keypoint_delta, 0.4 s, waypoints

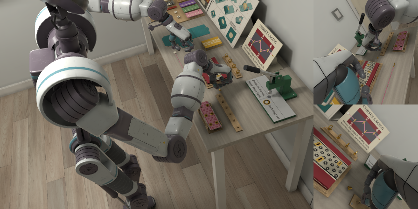R 129 1239 1230, 9 98 -18, 94 -3 34, 0, tips 24 48 133, 28 68 135, 8 55 83. L -52 1125 1418, 0 100 0, -91 0 41, 11, tips 24 -36 134, 26 -80 135, 9 -55 92. Base. Camera 1293, -12 72 68, 99 17 0

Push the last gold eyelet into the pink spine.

R501500500490500497509499504t500489501i499512501m500499510 L500500500496500502504500498t500500500i500500500m500500500 B500500500
